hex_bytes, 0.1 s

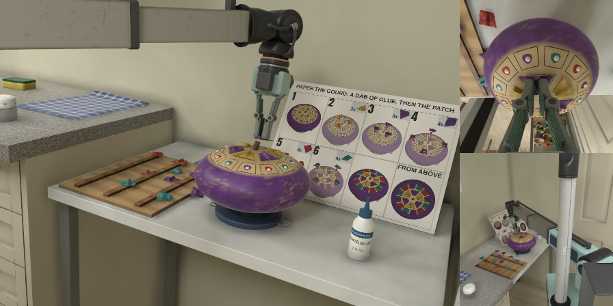R 92 236 959, -8 99 -14, 89 0 -46, 6. Base. Camera 1215, 2 29 96, 100 -8 0

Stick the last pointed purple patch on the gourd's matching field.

8057FC81B800800800FFF800800800
